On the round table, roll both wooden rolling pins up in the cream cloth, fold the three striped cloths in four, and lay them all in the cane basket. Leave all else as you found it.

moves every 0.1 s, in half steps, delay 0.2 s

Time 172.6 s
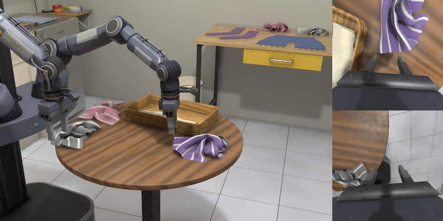C523 R409652556500600500459500409061e352539560 L506668598507600498482499402057e452584655

L506524505
L502522503501502502500
L502518503501502502500
L501518502
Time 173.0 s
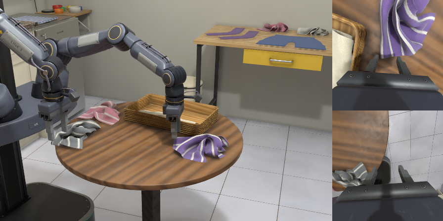C523 R409652556500600500459500409061e352539560 L509673599503600499478499402052e454591653

L500518503500502503500
L498516501
L500514503
L498514501501500502500
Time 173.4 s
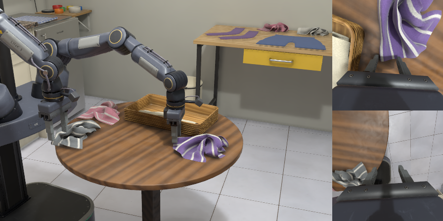C523 R409652556500600500459500409061e352539560 L509678599502600499477500403052e455594652

L500514503
L500510500
L498504501500502500500
L498502501
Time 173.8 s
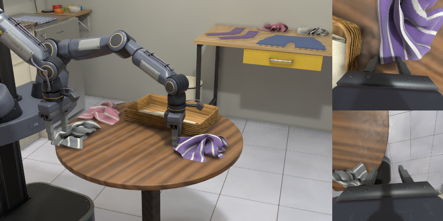C523 R409652556500600500459500409061e352539560 L509681600500600500476500403052e455597651

hold
hold
L498502501500500500496
hold
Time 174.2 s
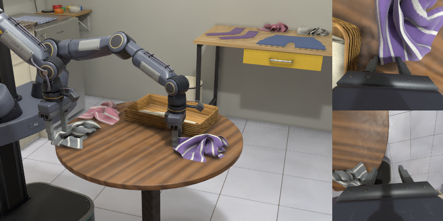C523 R409652556500600500459500409061e352539560 L509682599500600499475499403052e455598651

hold
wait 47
L497502502500500500494
hold
hold
